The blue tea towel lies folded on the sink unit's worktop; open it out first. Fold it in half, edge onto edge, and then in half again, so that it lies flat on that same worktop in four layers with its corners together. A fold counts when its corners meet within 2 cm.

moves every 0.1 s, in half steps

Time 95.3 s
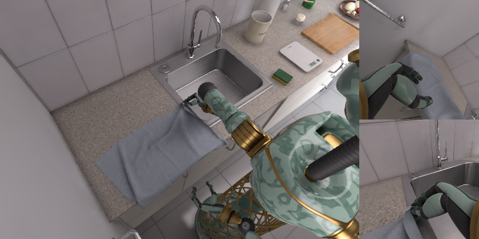C559 R518732415418558504505500600000t512532605i518539605m503539605e534662377 L530714303470509595586460531042t513488604i518434605m504433605e590692223

R494498525 L465466471525482486500
R494500525 L462462471529486485500
R494500522 L461460472530486487500
R496500521 L460458475530488487500
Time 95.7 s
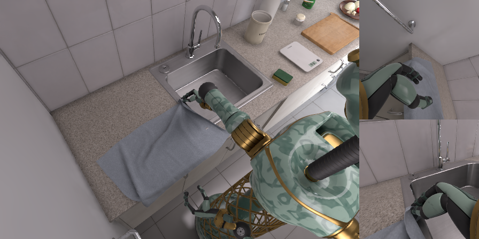C559 R516732421418557504505500600000t512532605i518539605m503539605e534662377 L520705297459493591577444530042t513488604i518434605m504433605e589689221

R496500521 L460456475532488485500
R496502521 L462456474532488485500
R496500521 L463458475532488485500
R496500521 L464460477529488488500
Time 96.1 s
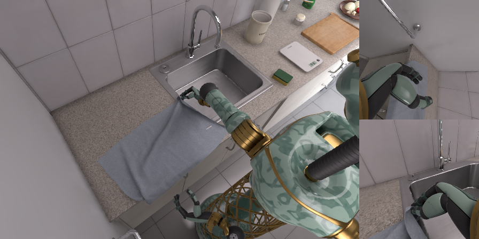C559 R514732425418558504505500600000t512532605i518539605m503539605e536663377 L512696292451479585569431522042t513488604i518434605m504433605e586686219

R500500513 L479476486517492492500
L496490495
hold
L504500499
hold
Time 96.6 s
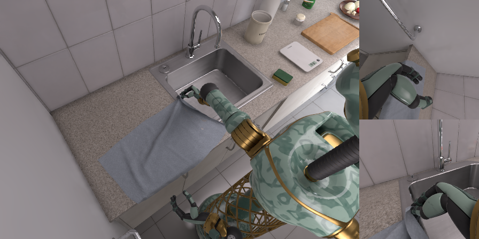C559 R514732427418558504505500600000t512532605i518539605m503539605e536664377 L509693290448474581565427519042t513488604i518434605m504433605e584685219

R502498499
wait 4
Rt506537478i495476485
Rt504526487i497486492m501496496
Rt502503497i500509501m500513501
Rt501486500i500520501m500523500
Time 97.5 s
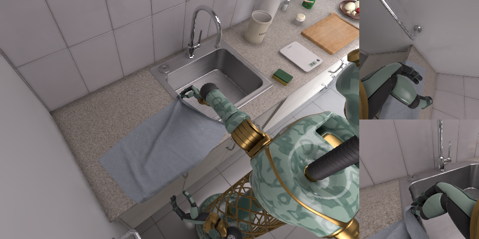C559 R514732427418558504505500600000t512533604i519541605m504542605e536664377 L509693290448474581565427519042t513488604i518434605m504433605e584685219

Rt501481500i500523500m500522500
Rt500481501i499519499
Rt500491501i499509500m500506500
Rt500497500i499502500
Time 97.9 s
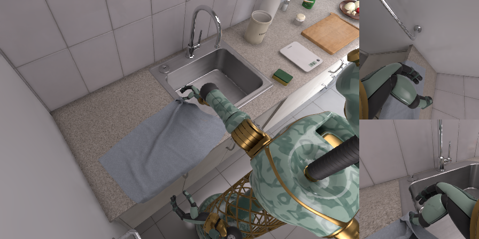C559 R514732427418558504505500600036t513515605i518564605m504563605e536664377 L509693290448474581565427519042t513488604i518434605m504433605e584685219

hold
Rt500501500i500499500
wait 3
R523480497 L499498498506500498500
R542462495 L493496498509498495500
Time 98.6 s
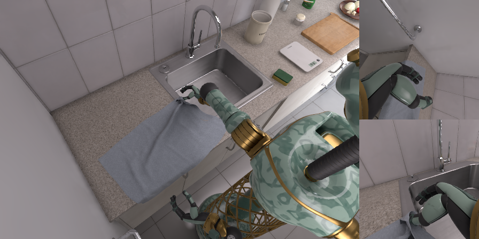C559 R515731427418558504505500600035t513516605i518563605m503563605e536663377 L508693290447473581565426518042t513488604i518434605m504433605e584685219

R542456492 L490494497509498493500
R533456487500498500500 L490492497509498493500
R517454479504490495500 L492492496509496495500
R502452470506482488500 L492494496510496497500
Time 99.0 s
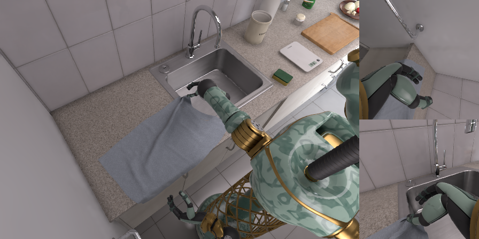C559 R522721424420559503502499600035t513516605i518563605m503563605e532657376 L506691289444470578561422514042t513488604i518434605m504433605e583684220

R490452465506478485500 L492494499512498496500
R484454459508478484500 L492492499512498496500
R480454458508478484500 L490490497510498497500
R480452458508478484500 L492492496510498497500
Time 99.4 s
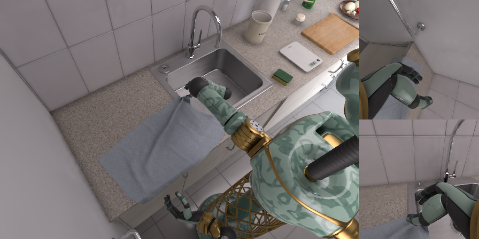C559 R518711415428569494486494599035t513516605i518563605m503563605e523649371 L503689289442465574558419508042t513488604i518434605m504433605e582684221

R477452457507478487500 L493492498510496497500
R472454458507476487500 L493492498510496497500
R465458459510474487500e470464458 L494494499510498497500
R457460458514474489500e469464451 L494494499510498497500
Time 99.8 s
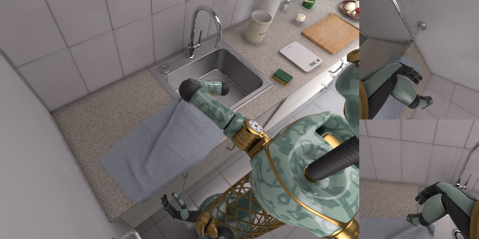C559 R512701405438578487468490594035t513516605i518563605m503563605e515642362 L500688288440461570556417502042t513488604i518434605m504433605e581685223

R450462458515474491500 L493494498509498495500
R447464458514474489500 L493496498509498495500
R446462456514474489500 L493496498509498495500
R446462456515474491500 L493494498508498497500
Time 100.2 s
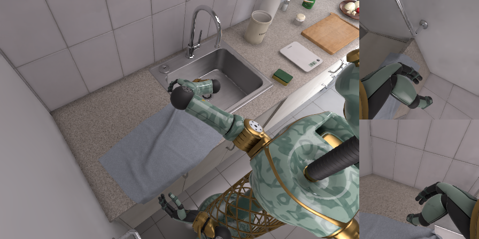C559 R501694397447584485451484586035t513516605i518563605m503563605e509636348 L498687288438459566554416498042t513488604i518434605m504433605e580685224

R447464458515474491500 L494494499508498497500
R445462459514474489500 L494494499509498495500
R445462459514474489500 L494494499509498495500
R446464456515474491500 L494496499509498495500
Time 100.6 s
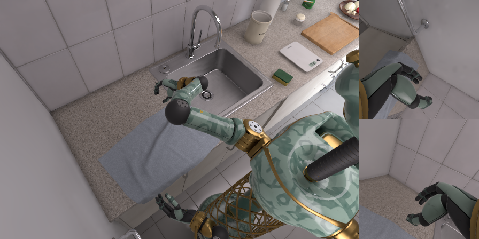C559 R487685387459590486432480570035t513516605i518563605m503563605e506632332 L495686287435456562550414493042t513488604i518434605m504433605e579684225

R446464456514474492500 L494496499509498495500
R446462456513472490500 L496494498508498497500
R446462453514472489500e503502449 L494494499508498497500
R448462452515474491500e505506448 L494494499509498495500
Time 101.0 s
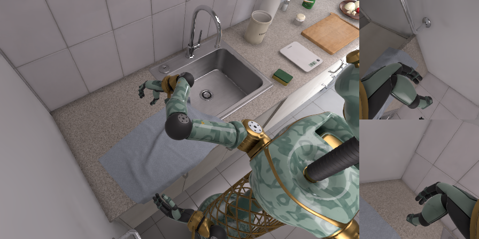C559 R475677377470595489417480552035t513516605i518563605m503563605e507630320 L493685287433455558548413488042t513488604i518434605m504433605e578684226

R448462447515476496500e509502453 L494494499510498497500
R449460441512478503500e511500456 L493496501509498498500
R451460437511478504500e512500457 L494496502508500497500
R452460436511478504500e512502463 L495494504508500497500
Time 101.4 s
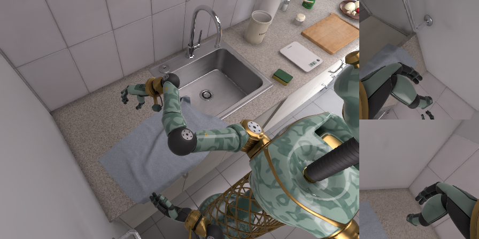C559 R463669364472596494409476535035t513516605i518563605m503563605e509630309 L491684287431453555545413482042t513488604i518434605m504433605e576684228

R451462434511478504500 L495494504509498498500
R451462434511478504500 L495496504509498498500
R452460436511478504500 L495496504508500497500
R452460436511478504500 L495494504508500497500
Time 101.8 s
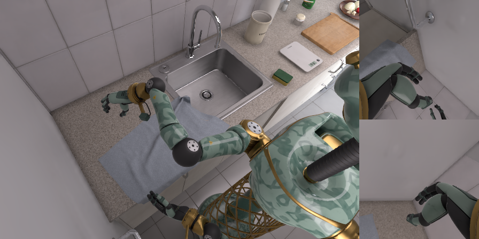C559 R451661350471596498406472517035t513516605i518563605m503563605e512629303 L488683288429451551544413477042t513488604i518434605m504433605e575684230

R453460433511478504500 L494494502509500498500
R456464438511480504500 L496496501509500498500
R475478461507488502500 L500498500506500498500
L504498502
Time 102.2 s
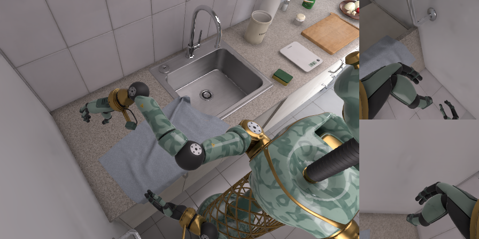C559 R441654338470595501405470502035t513516605i518563605m503563605e514628301 L486682288428449548542414472042t513488604i518434605m504433605e574683231

hold
hold
hold
hold
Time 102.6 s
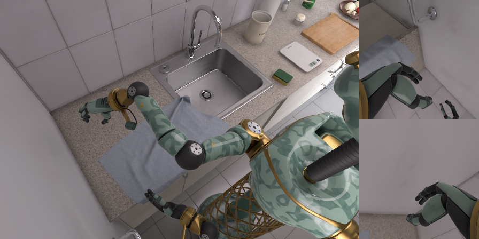C559 R441654338470595501405470502035t513516605i518563605m503563605e514628301 L487682288428449548542414472042t513488604i518434605m504433605e574684231

hold
R506500498
hold
L507498499
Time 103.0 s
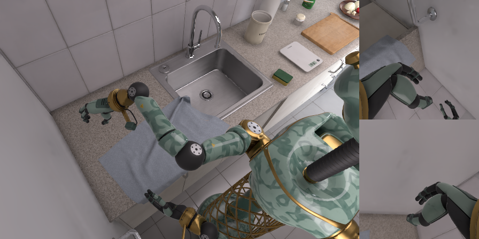C559 R441654338470595501405470502035t513516605i518563605m503563605e514628301 L487682288428449548542414472042t513488604i518434605m504433605e574683231

hold
hold
R506500501e492512503 L506502501
R506506501e492518503 L504508499e496506505
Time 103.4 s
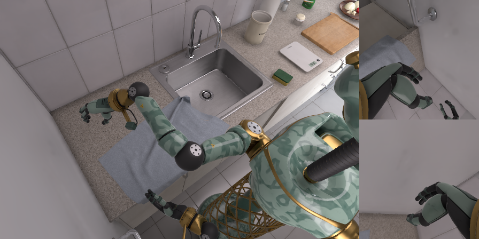C559 R442654338470595501405470502035t513516605i518563605m503563605e514629301 L487682288428449548542414472042t513488604i518434605m504433605e574684231

R504516499e495522504 L503516500e495514504
R504524499e496528505 L504524502e494520502
R504530499e496536505 L506530501e494528502
R504538499e495544504 L504538499e496534501
